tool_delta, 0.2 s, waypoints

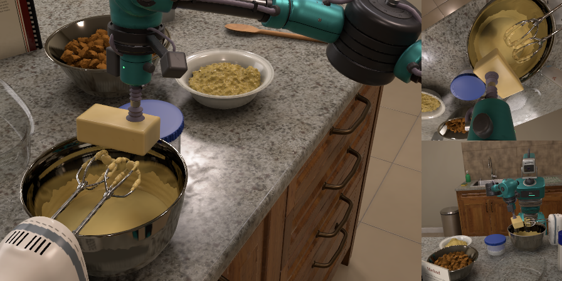R -105 428 639, -8 99 -14, -67 -16 -73, 0. Camera 603, -1 59 81, 100 1 0

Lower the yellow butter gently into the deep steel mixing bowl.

R501498565501500500500
